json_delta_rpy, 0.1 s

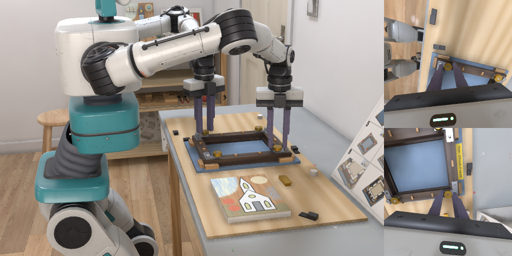R 528 -136 849, 0 0 -100, 95 -32 0, 30. L 357 57 848, 0 0 -100, 94 33 0, 30. Base. Camera 18 -1316 1350, 20 92 -33, 98 -22 -3

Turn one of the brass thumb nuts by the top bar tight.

{"right": {"position": {"x": -0.3, "y": -0.3, "z": -0.5}, "rotation": {"roll": 0.0, "pitch": 0.0, "yaw": 10.7}}, "left": {"position": {"x": 0.2, "y": -0.1, "z": 0.9}, "rotation": {"roll": 0.0, "pitch": 0.0, "yaw": 10.7}}}
